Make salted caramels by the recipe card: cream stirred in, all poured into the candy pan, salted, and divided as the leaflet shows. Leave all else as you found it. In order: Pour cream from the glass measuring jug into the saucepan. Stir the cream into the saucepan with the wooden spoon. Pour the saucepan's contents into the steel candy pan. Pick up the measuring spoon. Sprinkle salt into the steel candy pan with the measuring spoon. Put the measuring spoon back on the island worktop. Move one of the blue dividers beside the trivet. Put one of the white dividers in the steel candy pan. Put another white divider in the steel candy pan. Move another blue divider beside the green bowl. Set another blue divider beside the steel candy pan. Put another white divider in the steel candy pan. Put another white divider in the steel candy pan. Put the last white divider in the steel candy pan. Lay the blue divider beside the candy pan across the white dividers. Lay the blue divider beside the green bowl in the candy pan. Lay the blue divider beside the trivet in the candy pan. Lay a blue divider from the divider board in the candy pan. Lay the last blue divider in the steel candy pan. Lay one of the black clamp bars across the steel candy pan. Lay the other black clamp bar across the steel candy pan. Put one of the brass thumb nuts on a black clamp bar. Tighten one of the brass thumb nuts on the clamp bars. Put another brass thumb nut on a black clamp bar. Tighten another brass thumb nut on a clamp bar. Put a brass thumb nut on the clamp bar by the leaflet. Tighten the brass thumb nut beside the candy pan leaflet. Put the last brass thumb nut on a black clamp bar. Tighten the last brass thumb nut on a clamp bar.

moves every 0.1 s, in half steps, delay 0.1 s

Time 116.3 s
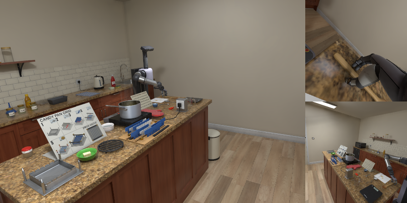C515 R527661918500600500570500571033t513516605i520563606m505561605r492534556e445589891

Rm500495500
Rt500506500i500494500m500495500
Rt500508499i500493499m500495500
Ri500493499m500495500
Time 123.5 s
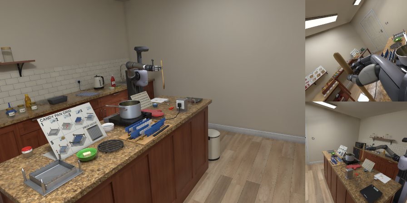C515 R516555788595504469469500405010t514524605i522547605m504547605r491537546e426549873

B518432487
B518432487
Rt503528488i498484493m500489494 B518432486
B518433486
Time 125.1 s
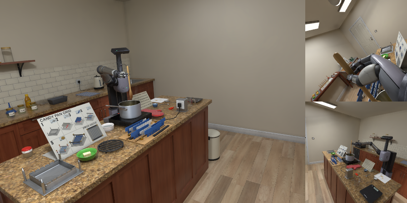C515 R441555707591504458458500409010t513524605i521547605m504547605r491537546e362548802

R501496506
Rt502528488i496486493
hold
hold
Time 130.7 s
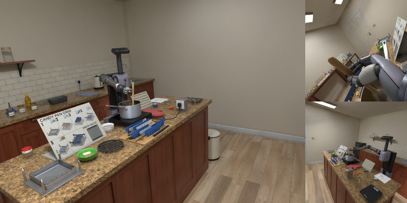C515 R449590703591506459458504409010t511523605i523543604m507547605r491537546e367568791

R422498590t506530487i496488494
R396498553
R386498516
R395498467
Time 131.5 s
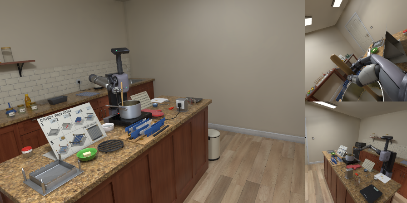C515 R421590709591505459458504409010t513524605i522545605m507547605r491537546e340569797

R580500410
R605500437
R620498465
R626498503
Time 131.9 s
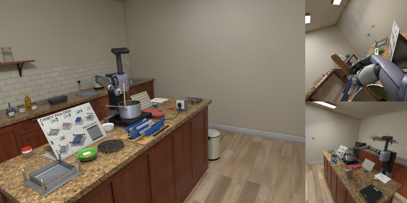C515 R433590691591506459459504409010t514524605i522546605m507546605r491537546e361574790

R621496539
R594494578
R559496607
R507498619
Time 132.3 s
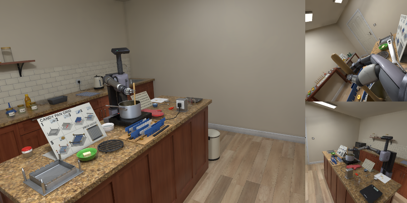C515 R454590695591505459459504409010t514524605i522546605m507546605r491537546e377572791

R465498617
R427498599
R405498580
R388498548
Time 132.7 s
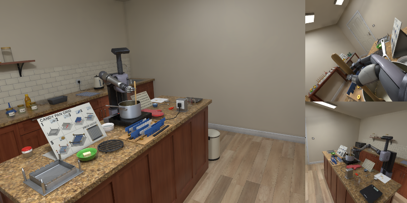C515 R450590715591506458458504409010t514524605i522546605m507546605r491537546e364562794

R387496524
R421498510
hold
R494498503
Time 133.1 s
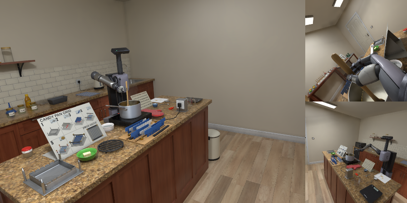C515 R431590721591506458458504409010t514524605i522546605m507546605r491537546e344562798

hold
hold
hold
hold
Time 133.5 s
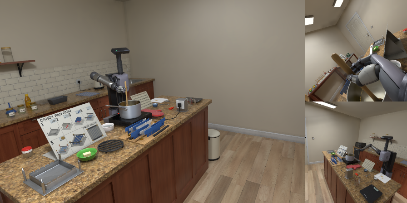C515 R430590721591506458458504409010t514524605i522546605m507546605r491537546e343563799

R500498502
R500500500
hold
hold
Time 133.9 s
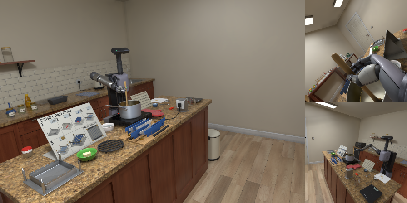C515 R430590721591506458458504409010t514524605i522546605m507546605r491537546e343563799

hold
hold
hold
hold
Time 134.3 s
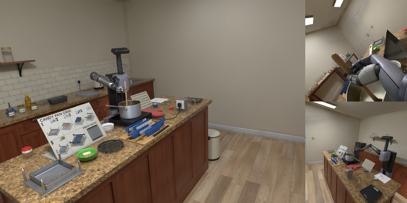C515 R430590720591506458458504409010t514524605i522546605m507546605r491537546e343563799

hold
R467496474
R440496441
R444498406
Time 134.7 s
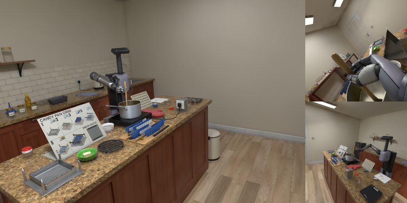C515 R429590719591506459458504409010t514524605i522546605m507546605r491537546e342564799

R478500389
R530498389
R571498403
R600498426
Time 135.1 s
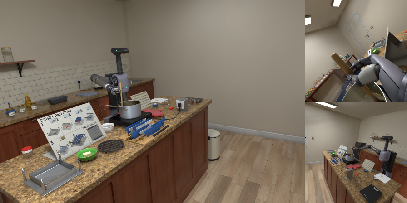C515 R423590700591506459458504409010t514524605i522546605m507546605r491537546e347569794

R616498452
R624498487
R620496523
R577496567
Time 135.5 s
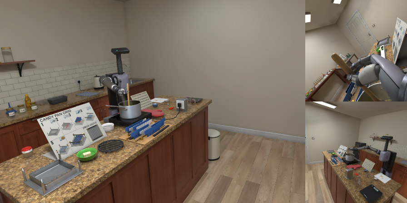C515 R441590690591506459459504409010t514524605i522546605m507546605r491537546e371574789

R520496595
R454496594m498488494
R416496574
R397498543
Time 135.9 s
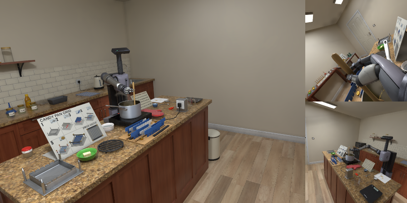C515 R448590703591506458458503409010t515524605i522546605m508546605r491537546e369565792

R394498517m496487493
R397498487
R411498462
R471498451
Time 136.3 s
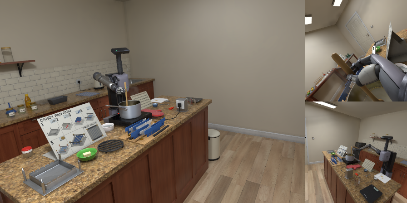C515 R429590707591506458458504409010t515523605i522546605m508546605r491537546e350565795

R541500458
R589498493
R599498535
R574496576
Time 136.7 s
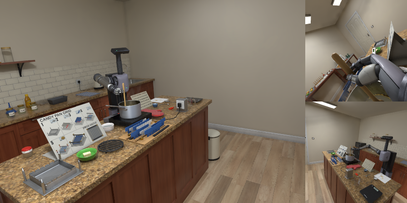C515 R431590699591506459459504409010t515523605i522546605m507546605r491537546e355567793

R540496599
R493496602
R457498584
R450498521
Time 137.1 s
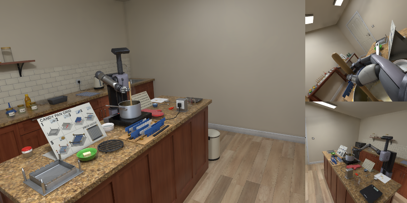C515 R440590714591506458458504409010t515523605i522546605m507546605r491537546e356561796

R463498454
R500500409
R537502401
R572500413
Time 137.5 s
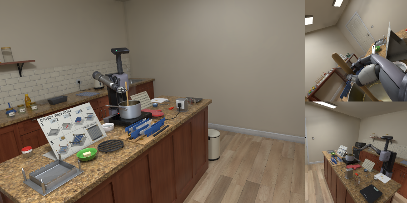C515 R433590711591505458458504409010t515523605i522546605m507546605r491537546e352563796

R593498435
R606496483
R604496529
R556496574
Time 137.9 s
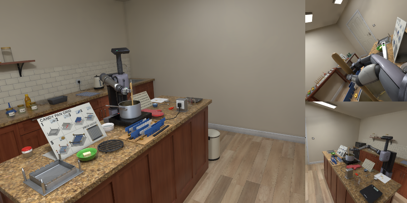C515 R448590698591506459459504409010t515523605i522546605m507546605r491537546e371568791

R497494600
R439496600
R407498585
R389498557
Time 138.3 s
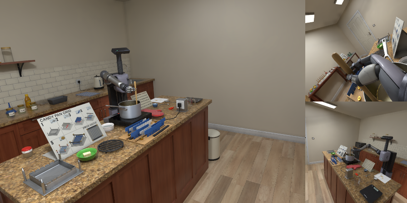C515 R451590712591506458458503409010t515523605i522546605m507546605r491537546e368560794

R382498532
R384498494
R394500459
R428500418
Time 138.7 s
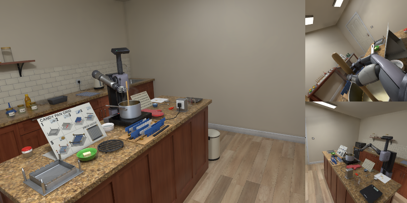C515 R430590719591505458458504409010t515523605i522546605m507546605r491537546e346560799

R467500392
R516498385
R555498395
R589498419
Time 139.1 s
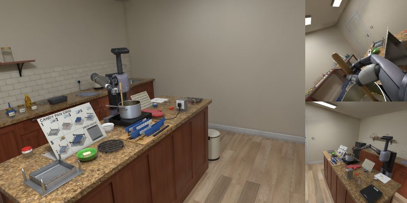C515 R422590701591506459458504409010t515523605i522546605m507546605r491537546e347567795

R610500445
R623498479
R627498512
R615496552
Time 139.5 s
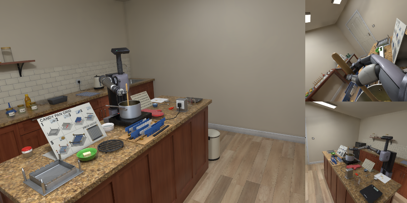C515 R439590689591506459459504409010t515523605i522546605m507546605r491537546e370573790

R589496586
R541496609
R495498620
R452498612
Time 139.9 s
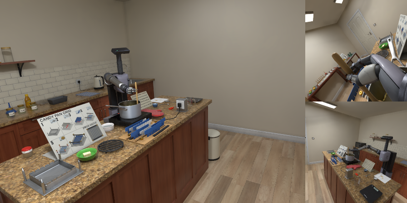C515 R456590701591505458458504409010t515523605i522546605m507546605r491537546e379566793

R421498596
R398496570e385470526
R392496547
R423498526
